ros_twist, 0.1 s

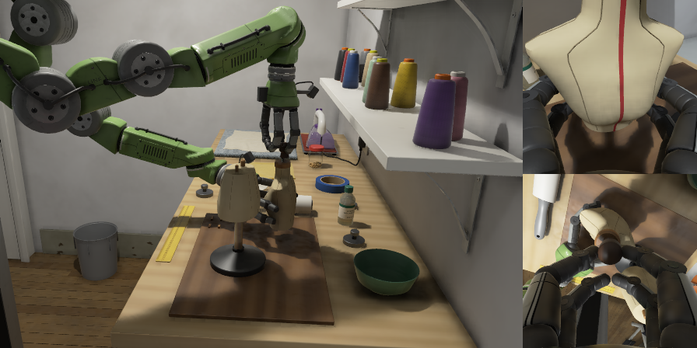R 619 11 1153, 0 0 -100, 26 -97 0, 22, tips 18 -18 147, 18 20 147, -18 9 144, -18 -7 143. L 637 16 998, 78 -56 -27, -58 -81 0, 86, tips 18 53 146, 18 -49 146, -18 -45 146, -18 46 147. Base. Camera 460 -918 1410, 13 94 -33, 99 -12 4

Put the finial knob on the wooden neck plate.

right_twist: {linear: {x: -0.001, y: 0.005, z: -0.019}, angular: {x: 0.00, y: 0.00, z: 0.00}}
right_gripper: {position: 0.007}
right_thumb: {thumb_x: 0.000, thumb_y: 0.000, thumb_z: 0.000}
right_index: {index_x: 0.000, index_y: 0.000, index_z: 0.000}
right_middle: {middle_x: 0.000, middle_y: 0.000, middle_z: 0.000}
right_ring: {ring_x: 0.000, ring_y: 0.000, ring_z: 0.000}
left_twist: {linear: {x: 0.000, y: 0.000, z: 0.000}, angular: {x: 0.00, y: 0.00, z: 0.00}}
left_gripper: {position: 0.071}
left_thumb: {thumb_x: 0.000, thumb_y: 0.000, thumb_z: 0.000}
left_index: {index_x: 0.000, index_y: 0.000, index_z: 0.000}
left_middle: {middle_x: 0.000, middle_y: 0.000, middle_z: 0.000}
left_ring: {ring_x: 0.000, ring_y: 0.000, ring_z: 0.000}
cmd_vel: {linear: {x: 0.000, y: 0.000}, angular: {z: 0.00}}
